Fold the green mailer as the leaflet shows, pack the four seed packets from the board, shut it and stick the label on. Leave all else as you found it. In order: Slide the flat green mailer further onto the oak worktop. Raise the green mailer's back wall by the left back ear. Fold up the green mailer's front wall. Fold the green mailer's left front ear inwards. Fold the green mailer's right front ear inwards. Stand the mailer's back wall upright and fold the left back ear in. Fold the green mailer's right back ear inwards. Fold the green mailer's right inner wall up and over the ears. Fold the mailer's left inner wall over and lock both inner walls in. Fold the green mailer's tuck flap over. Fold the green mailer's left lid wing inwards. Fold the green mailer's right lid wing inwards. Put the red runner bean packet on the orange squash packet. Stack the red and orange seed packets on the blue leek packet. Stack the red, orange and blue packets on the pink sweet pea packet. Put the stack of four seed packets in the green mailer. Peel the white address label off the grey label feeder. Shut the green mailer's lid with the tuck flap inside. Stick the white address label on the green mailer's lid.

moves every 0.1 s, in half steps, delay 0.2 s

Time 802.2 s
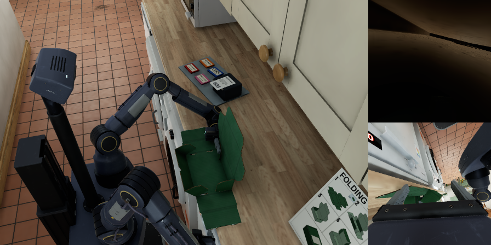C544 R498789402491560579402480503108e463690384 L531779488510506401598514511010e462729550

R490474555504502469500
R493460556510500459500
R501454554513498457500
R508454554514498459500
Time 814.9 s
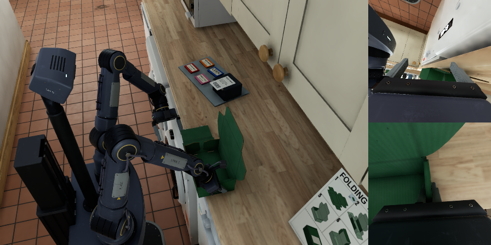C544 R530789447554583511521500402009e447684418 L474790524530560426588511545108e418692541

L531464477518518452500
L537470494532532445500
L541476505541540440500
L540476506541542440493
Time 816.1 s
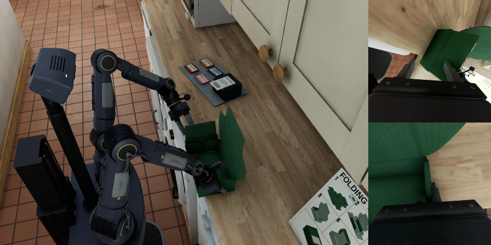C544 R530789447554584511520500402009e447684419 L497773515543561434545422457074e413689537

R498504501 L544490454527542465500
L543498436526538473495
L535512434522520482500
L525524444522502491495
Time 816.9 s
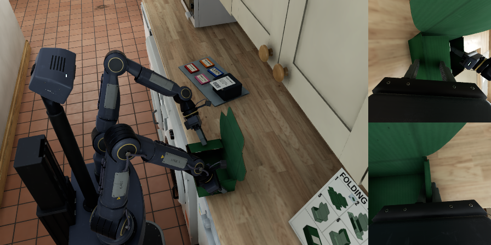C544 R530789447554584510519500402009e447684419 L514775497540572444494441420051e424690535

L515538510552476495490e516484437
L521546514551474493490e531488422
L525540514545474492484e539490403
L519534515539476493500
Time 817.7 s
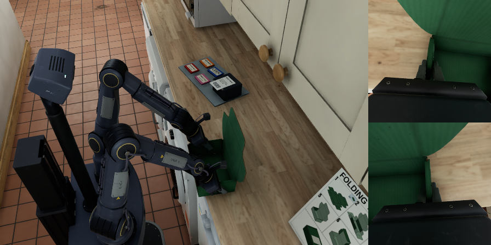C544 R531789446554584509517500401009e447685421 L519783501555583509520498402014e429684505

hold
hold
L505514509503494501490
L505504509501494502514
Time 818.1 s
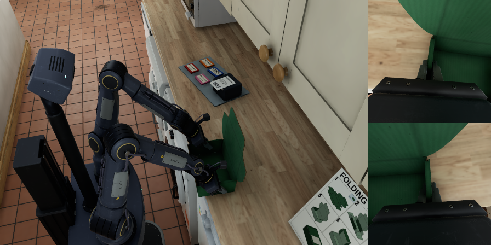C544 R531789446554584509517499401009e447685420 L519783501556582510520499402012e428683504

L504502507502494504506
hold
L500502504
hold
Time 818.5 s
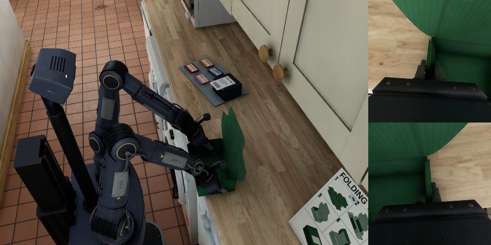C544 R531789447554583510519500402009e447685420 L520783502555583511520499402022e428684504

L501510502502500499500
L503518501
L501520502500502500500
L499510503500500500489
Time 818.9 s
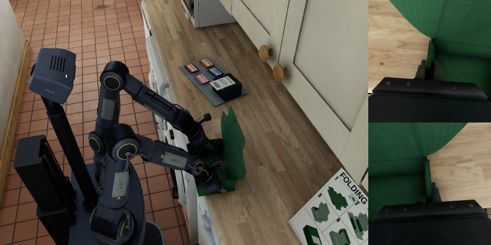C544 R530789447554584510519500402009e447685420 L520784502555583512521500402018e429684503

hold
hold
hold
hold
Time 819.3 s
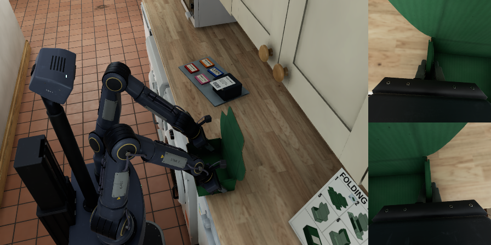C544 R530789447554583510519500402009e447685420 L521786502555583511520500402018e431684502

hold
hold
L501500497500498500497
L501500497500498500497
L501500497500498500497
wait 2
R498504501501498497514 L500500496500498500504
R498504501501498497504
hold
L501500497
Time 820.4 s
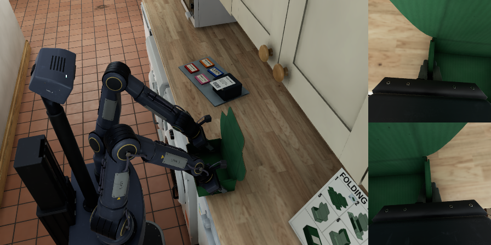C544 R530789447554584510519500402009e447685419 L520786503555583511520500402009e431684503

R497504499501500497500
hold
L500506500
L498516501
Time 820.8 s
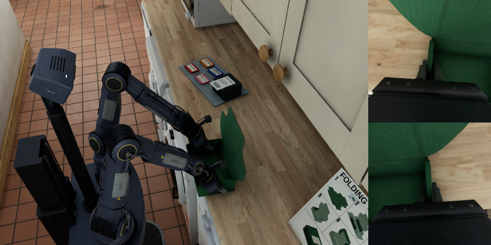C544 R531788447554583511520500402013e447685419 L521786502554583511520500402013e431684502

R496508497 L497520499
R496514497 L497520499
R496516497501500497494 L497518499500500500494
hold
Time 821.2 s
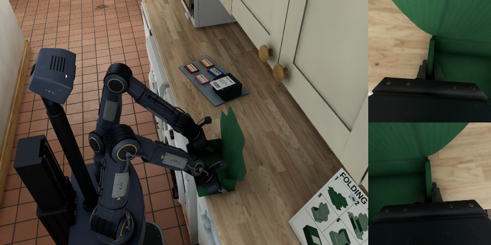C544 R531788447554583511520500402013e447685419 L521788502555583511520500402013e433685501

hold
hold
hold
hold
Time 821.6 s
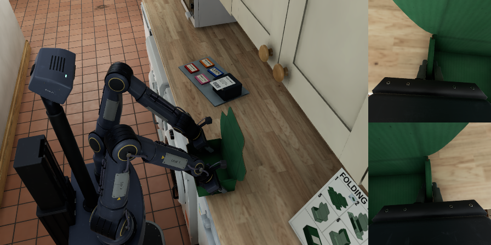C544 R530789447554584511520500402012e448685419 L520789502553584510520499402012e433685503

hold
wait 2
R498510501501500497504 L502508499502498495503
R498506501 L502506499
L502504499
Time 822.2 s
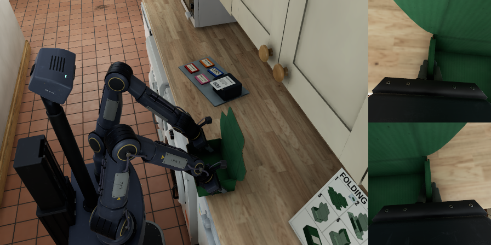C544 R530789447554584510519500402009e448685419 L520789502553584510520499402010e433685503

hold
R498506501501498497504 L502504499502498495503
R497506499501500497497 L501506497503498496497
hold
hold
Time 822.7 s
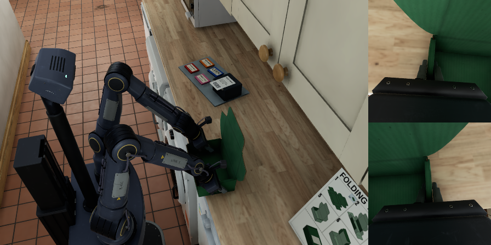C544 R530789447554584511520500402013e448685419 L520788502554584510520499402013e433685503

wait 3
L501512497
L501516497
L501518497
L501522497503500496497
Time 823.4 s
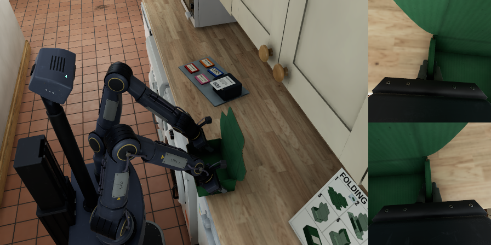C544 R530789447554584511519500402011e447685419 L520788502554584511520499402011e433685502

hold
L502520499503498496504
hold
hold
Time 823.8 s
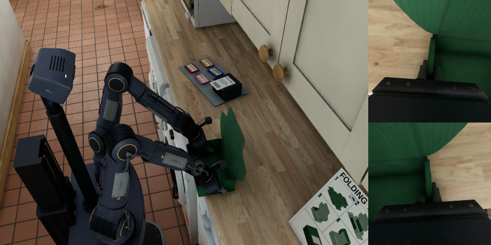C544 R530789447554584511519500402011e448685419 L520789502553584511520500402010e433685502

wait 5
L502510499
L501504497
L501502497
L501502497502500495490
hold
hold
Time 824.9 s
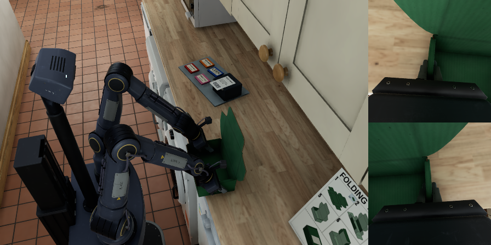C544 R530789447554584511519500402011e447685419 L520789502553584511520500402010e433685502

hold
hold
L501502497503498496500
hold
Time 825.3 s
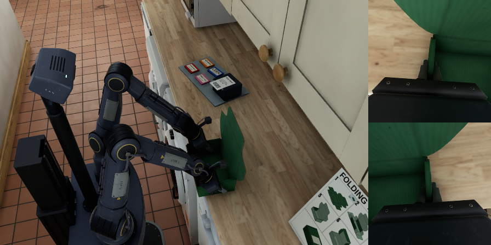C544 R530789447554583511519500402011e447685419 L520789502554584511520500402009e433685502

L501508497
L501512497
L501514497
hold
hold
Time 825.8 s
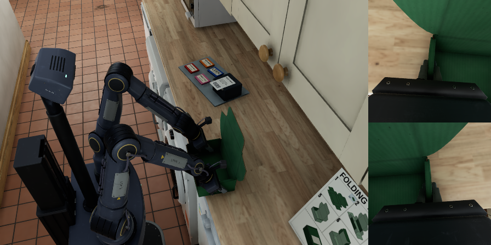C544 R530789447554584511519500402011e447685419 L520789502553584511520500402009e433685502

L501514497500498496514
L501514497500498496504
L501510497
L501506497
L502504499
hold
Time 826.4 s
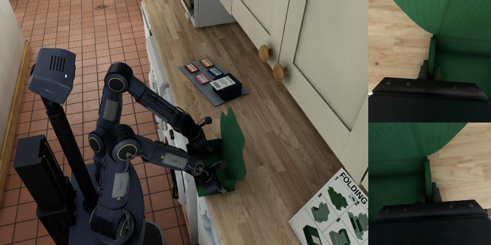C544 R530789447554584511519500402011e447685419 L520789502553584511520500402014e433685502

L502504499
hold
hold
hold
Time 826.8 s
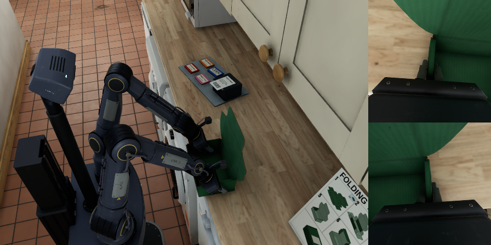C544 R530789447554584511519500402011e447685419 L520789502554584511520499402013e433685502

hold
R497506499501500497496 L501496497503500496523
L497484499
L478454501
R497506499501500497504 L458426502498498501500
R497506499501500497492 L455428505483490511500
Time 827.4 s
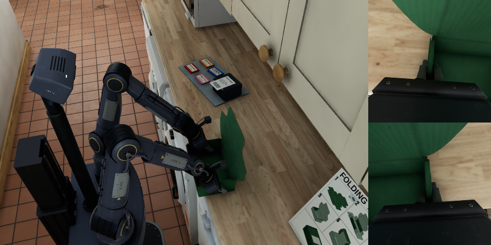C544 R530789447554584511520500402010e447685419 L520787502555583511520500402013e432685502

L466450513467482524500
R497508499 L478466518454476533500
L483472516446474540500
L484472513441472542500
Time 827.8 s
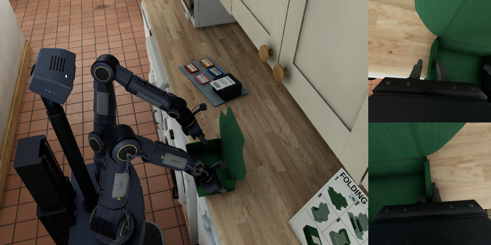C544 R530789447554584511520500402009e448685419 L512774504545589502529488405036e419682514

L487472514438472542500
L487470514438472542500
L489468513440472541500
L490466515443472542500
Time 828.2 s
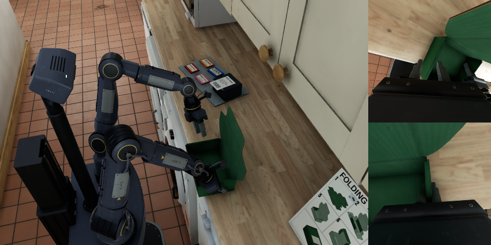C544 R530789447554584511520500402009e447685419 L509768507520593469555463425036e423685521

L491466516441472542500
L491466516441472542500
L497462515441470542500
L524446508443472542500
